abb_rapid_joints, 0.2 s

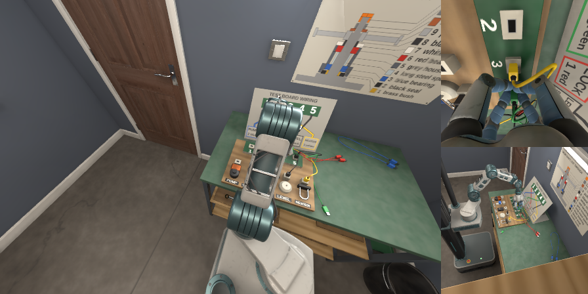R joints -61 61 35 92 28 50 23, 564 29 62, 0 -31 -95, 70 -68 22, 13, tips 0 -14 154, 8 0 151, 0 18 157, -20 0 157. Torso joints 561. Base. Head 20 52. Camera 10 189 706, 58 21 -79, 33 -94 0
MoveAbsJ [-60.7,60.8,35.0,91.5,28.5,50.1,23.1], vmax, fine, tool0;
g_MoveTo 13.4;
Set_thumb [0.0,-14.0,153.8];
Set_index [8.3,0.0,151.4];
Set_middle [0.0,18.4,156.6];
Set_ring [-19.7,0.0,157.0];
Set_torso [561.0];
Set_base [0.0,0.0,0.0];
Set_head [19.5,52.1];

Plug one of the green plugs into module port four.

MoveAbsJ [-60.6,61.0,35.3,91.6,28.1,49.9,23.3], vmax, fine, tool0;
g_MoveTo 14.1;
Set_thumb [0.0,-18.1,155.5];
Set_index [14.4,0.0,154.1];
Set_middle [0.0,12.2,154.0];
Set_ring [-12.6,0.0,154.5];
